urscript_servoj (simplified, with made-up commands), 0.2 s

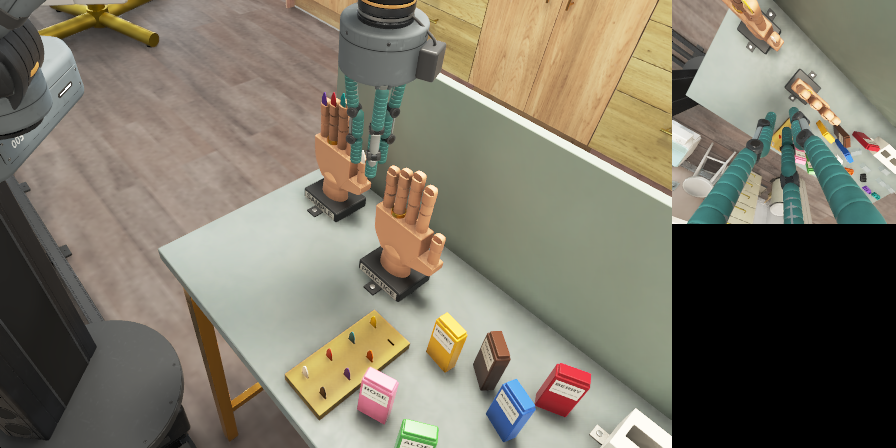R joints 26 -39 40 74 -22 78 42, 627 33 250, 0 0 -100, 78 63 0, 25. Torso joints 830. Base. Camera 625 -529 682, -5 70 -71, 99 11 4
servoj([0.4521, -0.6866, 0.6914, 1.2943, -0.3840, 1.3631, 0.7374])
rq_move(205)
set_torso([0.830])
set_base([0.000, 0.000, 0.0000])

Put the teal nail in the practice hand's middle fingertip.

servoj([0.5120, -0.7143, 0.6887, 1.3551, -0.3535, 1.2989, 0.4884])
rq_move(226)
set_base([0.000, 0.000, -0.0002])
